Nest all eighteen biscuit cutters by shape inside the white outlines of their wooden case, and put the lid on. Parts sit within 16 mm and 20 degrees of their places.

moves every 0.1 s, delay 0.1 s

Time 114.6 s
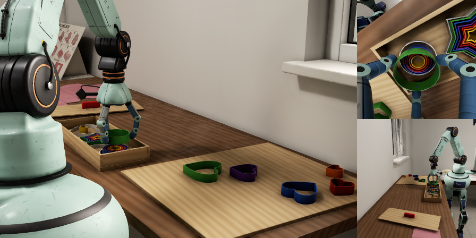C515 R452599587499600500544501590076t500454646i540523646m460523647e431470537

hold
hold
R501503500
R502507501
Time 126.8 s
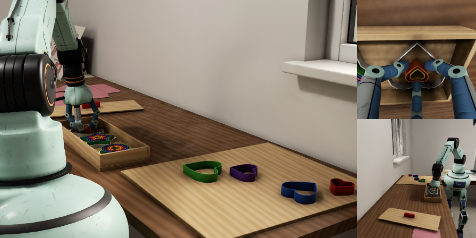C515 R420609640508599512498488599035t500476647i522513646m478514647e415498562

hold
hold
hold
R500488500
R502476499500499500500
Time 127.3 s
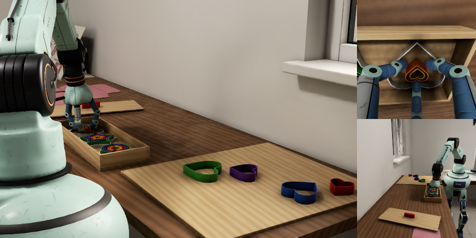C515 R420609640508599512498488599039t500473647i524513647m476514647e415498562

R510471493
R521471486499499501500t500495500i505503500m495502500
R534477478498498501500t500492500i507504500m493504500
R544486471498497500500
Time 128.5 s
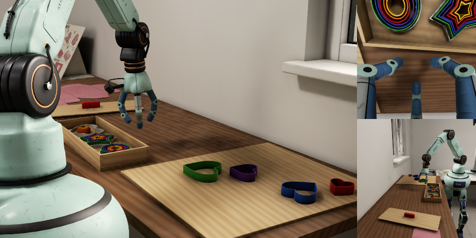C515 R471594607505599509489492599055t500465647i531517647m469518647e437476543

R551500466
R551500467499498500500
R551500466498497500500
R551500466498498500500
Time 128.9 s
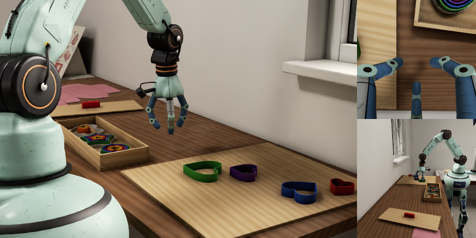C515 R493594592504600508485493599055t500465647i531517647m469518647e448475538

R551500466498498500500
R550500467499498500500
R551500466499498500500
R552501466499498500500
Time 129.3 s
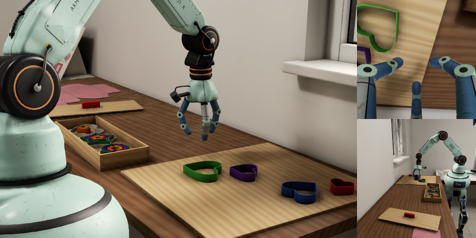C515 R516594577503600506482495598055t500465647i531517647m469518647e460476532

R551501466498497500500
R551501466498497500500
R551500466499498500500
R551500466499498500500
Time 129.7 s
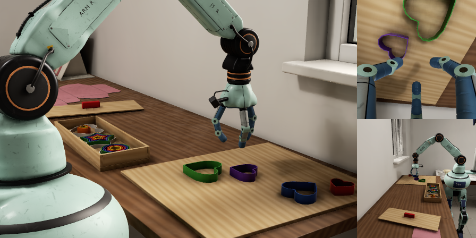C515 R539594562502600504477496597055t500465647i531517647m469518647e474481527

R550501467499498500500
R550501467499498500500
R551501466499498500500
R552501466499497500500
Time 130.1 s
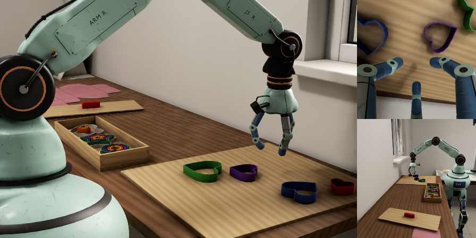C515 R558594549501600503475497597055t500465647i531517647m469518647e487490520

R552501466499497500500
R551502467499498499500
R546508470499498499500
R539514474499498500500
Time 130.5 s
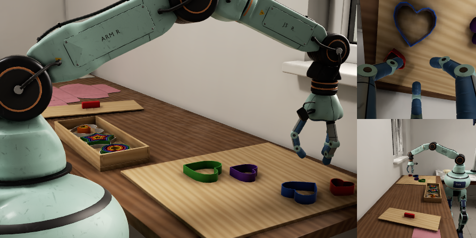C515 R583594533500600501471499596055t500465647i531517647m469518647e501505511

R525518483
R512518493
R504511499499499499500
R501504500
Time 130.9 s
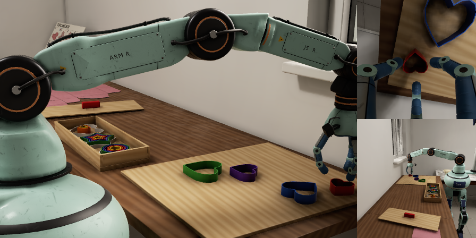C515 R593602526499600500469499595055t500465647i531517647m469518647e510523506

hold
hold
R500506500
R500512499
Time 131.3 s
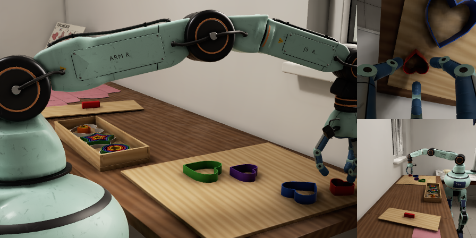C515 R593602526500600500468500595055t500465647i531517647m469518647e510524507

R501515499
R501514500
R500512500
R499508500t500506500i495498500m505497500
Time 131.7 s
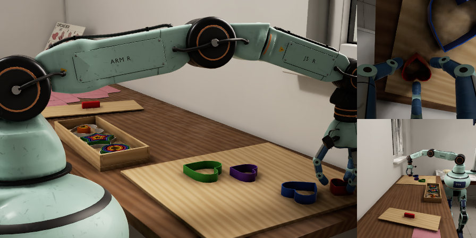C515 R593608526500600500468500595055t500465647i531517647m469518647e511527507

R500504500
R500502500t500506500i496497500m505497500
R500501500t500506500i496497500m505497500
Rt500506500i496497500m505497500
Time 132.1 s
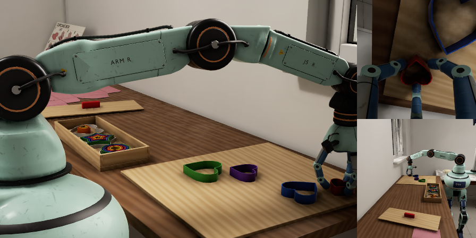C515 R593610526500600500468500595043t500471647i526515647m474515647e511528507

Rt500501500i495498500m501499500
Rt500503499i498499499m504498498
R500498500t500506497i494497497m508495496
R500488500t500506498i496497498m507496497
R498477502i495497498
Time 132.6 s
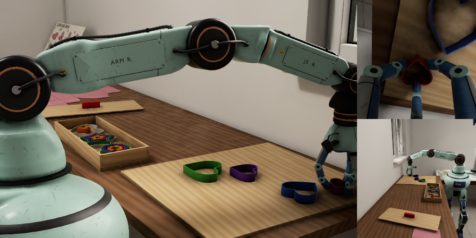C515 R593610526500600500468500595039t500474647i524514647m476514647e511528507

R490471507
R480472514500501500500
R467477522500502500500
R456484529500503501500
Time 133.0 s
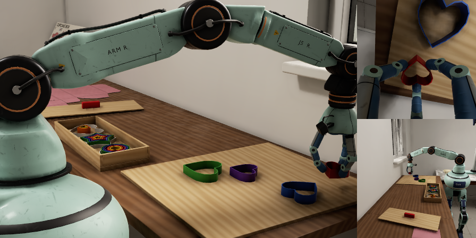C515 R588599529500600500469500595038t500474647i524514646m476514647e507516509

R452492532500503501500t500506498i494497498m507495498
R450498534i493497498
R448500535500502501500t500507498i493496498
R448499534500503501500m508494497
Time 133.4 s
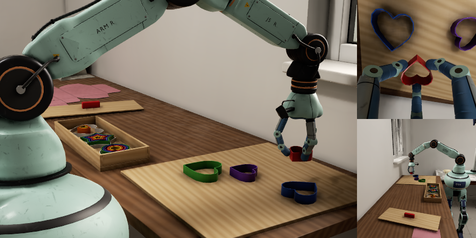C515 R568595543500600500473500596038t500474647i524514646m476514647e494496517

R450499533500503501500
R450499534500502501500t500506498
R449500535500502501500
R449500534500503500500
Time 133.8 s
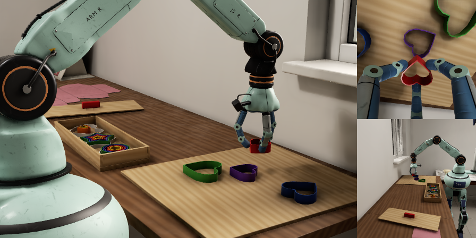C515 R545595558500600500476500597038t500474647i523514647m476514647e480486525

R449500534i494497498m507495497
R449499534500502501500t500505498i495497498
R450499534500503501500m506495498
R450500534500503501500m507495497
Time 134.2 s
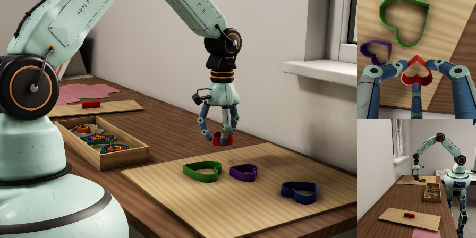C515 R525595571501600500479500598038t500474647i523514647m476514647e467480532

R449500534500502501500t500506498i494496498m508495497
R449500534500502501500i495497498m507495497
R449500534500502501500t500505498m506496498
R450500534500503501500t500506498m507495498
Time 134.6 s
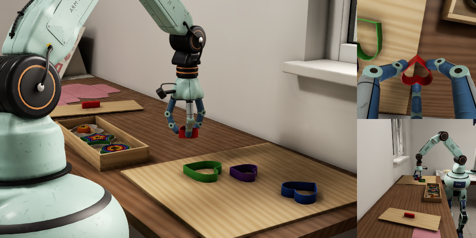C515 R500595588500600500484500599038t500474647i524513646m476514647e455478538

R451500534i494496498
R450500534500502500500t500507498m508495497
R450500534501503500500
R450500534501503501500t500506498m507495497
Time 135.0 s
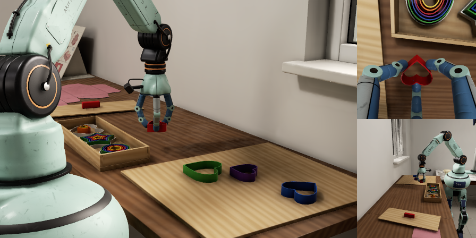C515 R480595601500600499487501599038t500474647i524513646m476514647e444479544

R449500534500502501500m508494497
R450500534500502501500m507495497
R450501534501502501500m508494497
R449501534501502500500i494497498m506495497
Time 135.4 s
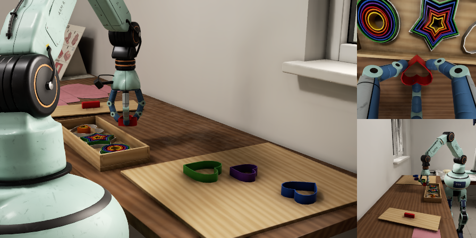C515 R455595617499600499492501600038t500474647i524513646m476514647e434483551

R449501534500503500500m507495497
R451500534t500505498i496498498m505496498
R454502532501502501500i495497498m506495498
R460505527501502501500t500506498i494496498m507495497
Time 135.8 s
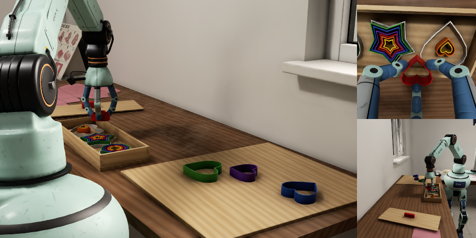C515 R433595632500600499495501600038t500474647i524514646m476514647e424491558

R473511518m508494497
R487514509500501500500
R496509503i495497498m507495497
Rt500505498i496497498m505496498
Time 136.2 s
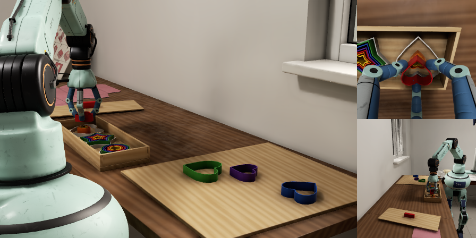C515 R420599640499600499498501600038t500474647i524513646m476514647e418499563

R500500500501500501500
hold
Rt500505499i496498499
R500501500
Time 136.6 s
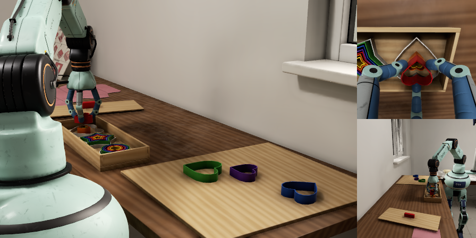C515 R420599641499600500498500600038t500474646i524513646m476514647e418499563

R501504500
R501507500499500499500
R501508500
R500509500500500500500
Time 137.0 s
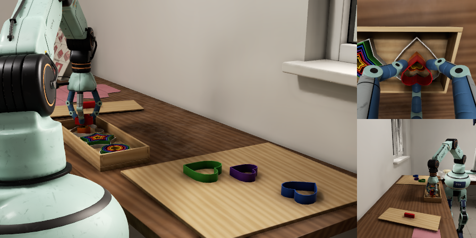C515 R420601641499600499498501600038t500474647i524514646m476514647e419500564

R500508500
R500507500
R500507500
R499507500
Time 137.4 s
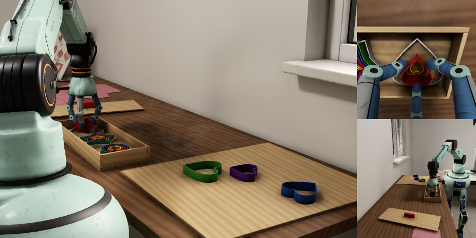C515 R420605641499600499498501600038t500474647i524514646m476514647e419502565

R499507499
R499505499500499500500t500504499i497498499m504497499
R500503500t500501500i499499500m501499500
Rt500499500i501501500m499501500
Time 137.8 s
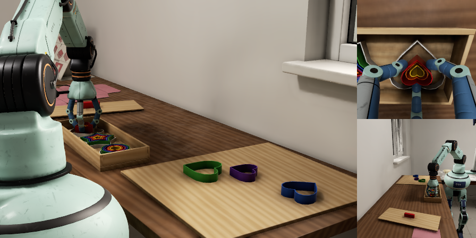C515 R420607640499600499497501600039t500474647i524514646m476514647e418503565

Rt500497500i503502500m497502500
R500500500t500496500i504502500m497502500
Ri502501500
Rt500497500m499500500
